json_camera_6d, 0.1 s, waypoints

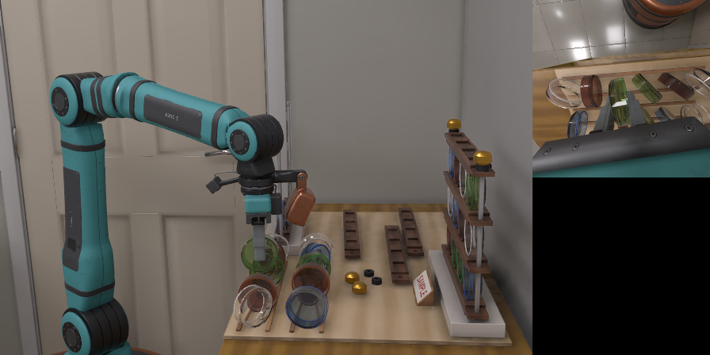R -13 144 1354, 3 97 23, -3 -23 97, 22. Camera 560, -3 -97 -23
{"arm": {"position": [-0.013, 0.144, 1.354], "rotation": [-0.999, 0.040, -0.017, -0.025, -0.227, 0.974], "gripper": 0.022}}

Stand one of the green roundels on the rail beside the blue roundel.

{"arm": {"position": [-0.040, 0.095, 1.385], "rotation": [-0.953, 0.102, -0.284, -0.300, -0.209, 0.931], "gripper": 0.000}}
